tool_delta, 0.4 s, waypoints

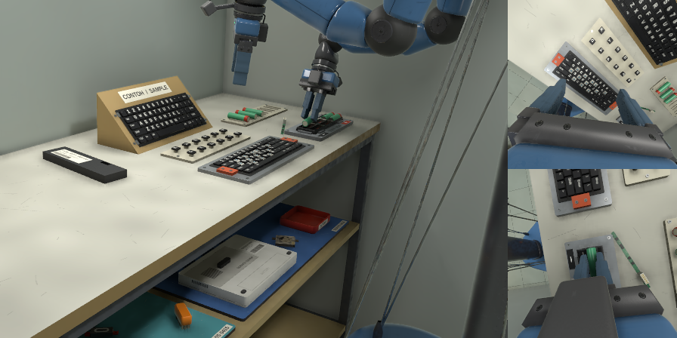R 179 391 1621, -23 88 -41, -87 0 48, 17. L -17 238 1341, -9 99 8, -6 -9 99, 94. Base. Camera 443, 2 32 95, 100 -7 0

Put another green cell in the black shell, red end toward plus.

R498500502500500500494 L500500500 B500500500
